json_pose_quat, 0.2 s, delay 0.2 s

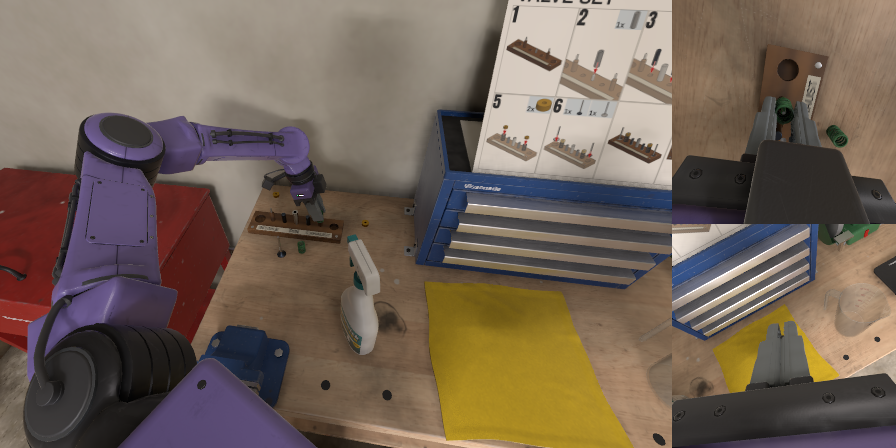R 462 -227 1272, 76 7 -64, 9 -100 -1, 4. L 562 415 948, 12 -24 -96, -89 -45 0, 19. Base. Head 35 48. Camera 115 45 1547, 55 38 -74, 57 -82 0
{"right": {"position": [0.462, -0.227, 1.272], "rotation": [0.021, -0.905, -0.038, -0.423], "gripper": 0.004}, "left": {"position": [0.562, 0.415, 0.948], "rotation": [0.072, 0.843, -0.519, 0.118], "gripper": 0.019}, "base": [0.000, 0.000, 0.000], "head": [0.609, 0.838]}

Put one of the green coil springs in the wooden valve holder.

{"left": {"position": [0.562, 0.414, 0.935], "rotation": [0.071, 0.843, -0.519, 0.119], "gripper": 0.015}, "head": [0.607, 0.838]}
